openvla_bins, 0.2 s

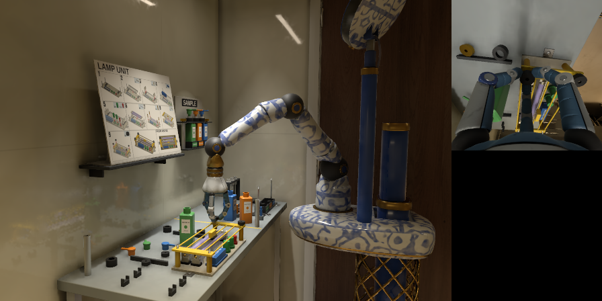R -39 239 1289, 0 100 8, 72 6 -69, 20, tips 0 -17 146, 15 9 146, -17 10 146. Base. Camera 430, 0 -100 -8

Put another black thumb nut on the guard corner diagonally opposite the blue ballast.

128 130 128 128 153 130 9 128 128 128 128 128 128 128 128 128 128 128 128
